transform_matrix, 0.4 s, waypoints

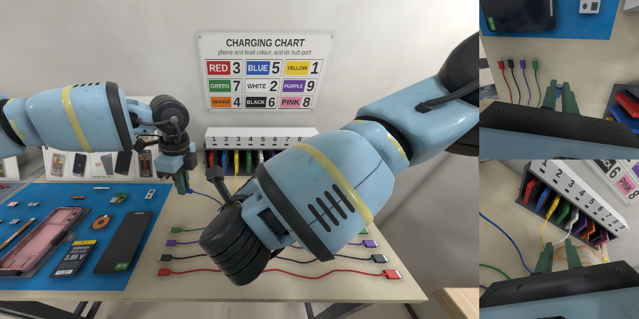R 500 -16 117, 88 -10 -47, 27 -69 67, 24. L 525 158 91, -10 4 -99, 97 -20 -10, 12. Base. Head 0 37. Camera 217 0 427, 80 0 -61, 0 -100 0
right matrix: 0.392 0.275 0.878 0.500 0.716 -0.690 -0.104 -0.016 0.577 0.670 -0.467 0.117; gripper: 0.024
left matrix: 0.201 0.975 -0.096 0.525 0.979 -0.198 0.037 0.158 0.017 -0.101 -0.995 0.091; gripper: 0.012
base: 0.000 0.000 0.000
head: 0.000 0.650

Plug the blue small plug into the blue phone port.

right matrix: 0.221 0.281 0.934 0.492 0.878 -0.474 -0.065 0.010 0.424 0.835 -0.351 0.119
left matrix: 0.475 0.859 -0.192 0.560 0.880 -0.457 0.130 0.091 0.024 -0.231 -0.973 0.112; gripper: 0.000
